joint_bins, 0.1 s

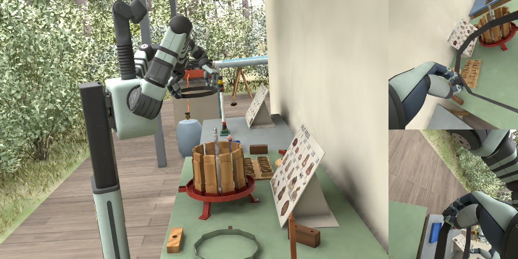R joints 150 4 66 116 4 -16 -78, 295 168 396, 36 20 -91, -50 87 -1, 8, tips 12 28 104, 18 49 105, 4 49 105, -8 36 47. L joints 142 49 41 81 50 -58 -99, 503 289 398, -15 -9 -98, -50 86 -1, 8, tips 14 -30 104, 21 -50 106, 6 -51 105, -9 -36 47. Torso joints 755. Base. Camera -184 -1634 686, 28 93 -24, 95 -31 -10

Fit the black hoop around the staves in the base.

128 128 128 128 128 128 128 0 128 128 128 128 128 128 128 128 128 128 128 128 128 128 128 128 128 128 128 0 128 128 128 128 128 128 128 128 128 128 128 128 128 125 123 118
